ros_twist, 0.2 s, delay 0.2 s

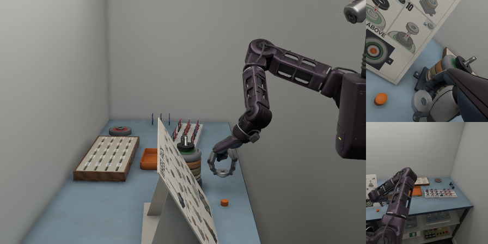R 454 19 985, 0 0 -100, 100 1 0, 33, tips 13 16 104, 20 62 105, 5 62 105, -9 35 47, -18 35 42. Base. Camera 369 1329 1492, 15 -95 -26, -99 -16 2

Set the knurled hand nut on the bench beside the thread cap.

twist: {linear: {x: 0.000, y: 0.000, z: -0.024}, angular: {x: 0.00, y: 0.00, z: 0.00}}
gripper: {position: 0.018}
thumb: {thumb_x: 0.000, thumb_y: 0.000, thumb_z: 0.000}
index: {index_x: 0.000, index_y: 0.000, index_z: 0.000}
middle: {middle_x: 0.000, middle_y: 0.000, middle_z: 0.000}
ring: {ring_x: 0.000, ring_y: 0.000, ring_z: 0.000}
little: {little_x: 0.000, little_y: 0.000, little_z: 0.000}
cmd_vel: {linear: {x: 0.000, y: 0.000}, angular: {z: 0.00}}
